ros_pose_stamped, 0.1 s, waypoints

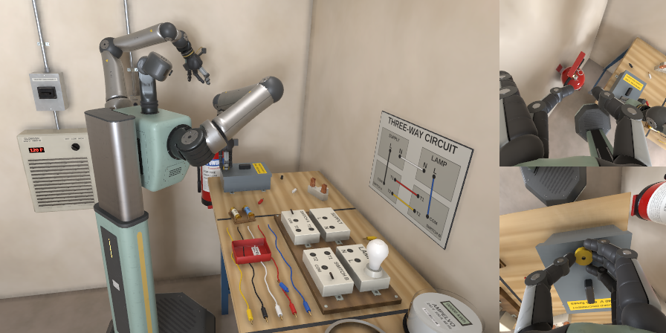R 396 -69 102, 0 -1 -100, 68 73 -1, 23, tips 0 -20 144, 23 11 145, 0 21 147, -23 11 145. L 498 172 457, 54 -9 -84, -15 -99 1, 27, tips 0 24 145, 23 -102 130, 0 -21 146, -23 -102 130. Base. Camera -701 -1109 721, 72 59 -38, 64 -77 2
right_pose: {position: {x: 0.3958, y: -0.0693, z: 0.1019}, orientation: {x: 0.368, y: 0.930, z: -0.005, w: 0.005}}
right_gripper: {position: 0.0234}
right_thumb: {thumb_x: 0.0000, thumb_y: -0.0198, thumb_z: 0.1444}
right_index: {index_x: 0.0230, index_y: 0.0109, index_z: 0.1446}
right_middle: {middle_x: 0.0000, middle_y: 0.0213, middle_z: 0.1470}
right_ring: {ring_x: -0.0230, ring_y: 0.0109, ring_z: 0.1446}
left_pose: {position: {x: 0.4978, y: 0.1718, z: 0.4572}, orientation: {x: 0.955, y: -0.072, z: 0.285, w: 0.027}}
left_gripper: {position: 0.0274}
left_thumb: {thumb_x: 0.0000, thumb_y: 0.0237, thumb_z: 0.1449}
left_index: {index_x: 0.0230, index_y: -0.1019, index_z: 0.1299}
left_middle: {middle_x: 0.0000, middle_y: -0.0214, middle_z: 0.1462}
left_ring: {ring_x: -0.0230, ring_y: -0.1019, ring_z: 0.1299}
base: {forward: 0.0000, left: 0.0000, turn_left: 0.000}

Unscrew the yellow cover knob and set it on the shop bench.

right_pose: {position: {x: 0.3970, y: -0.0696, z: 0.1018}, orientation: {x: 0.116, y: 0.993, z: -0.008, w: 0.000}}
right_gripper: {position: 0.0080}
right_thumb: {thumb_x: 0.0000, thumb_y: -0.0142, thumb_z: 0.1429}
right_index: {index_x: 0.0230, index_y: 0.0128, index_z: 0.1452}
right_middle: {middle_x: 0.0000, middle_y: 0.0135, middle_z: 0.1449}
right_ring: {ring_x: -0.0230, ring_y: 0.0128, ring_z: 0.1452}
left_pose: {position: {x: 0.4981, y: 0.1724, z: 0.4570}, orientation: {x: 0.956, y: -0.068, z: 0.285, w: 0.029}}
left_gripper: {position: 0.0278}
left_thumb: {thumb_x: 0.0000, thumb_y: 0.0234, thumb_z: 0.1449}
left_index: {index_x: 0.0230, index_y: -0.1035, index_z: 0.1292}
left_middle: {middle_x: 0.0000, middle_y: -0.0220, middle_z: 0.1459}
left_ring: {ring_x: -0.0230, ring_y: -0.1035, ring_z: 0.1292}
base: {forward: -0.0003, left: -0.0004, turn_left: 0.000}
